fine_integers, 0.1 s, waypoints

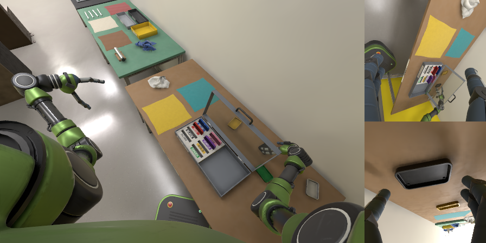R 568 -474 887, 42 35 -84, -57 82 6, 116, tips 0 -67 146, 12 66 147, -12 66 146. L 525 553 1207, 31 -45 -84, 78 -39 49, 126, tips 0 75 145, 12 -74 147, -12 -74 147. Base. Camera 101 14 1774, 52 10 -85, 19 -98 0
56804,-47389,88713,-7569,24843,3030,11555,0,-6697,14564,1151,6563,14685,-1151,6572,14648,52477,55256,120705,22288,12701,585,12610,0,7518,14543,1151,-7408,14653,-1152,-7408,14653,0,0,0

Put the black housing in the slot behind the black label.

57011,-47198,86396,-7556,24891,2885,11547,0,-6693,14569,1152,6562,14690,-1152,6483,14653,52499,55302,120680,22297,12720,612,12610,0,7519,14543,1152,-7410,14652,-1151,-7410,14652,6,1,1
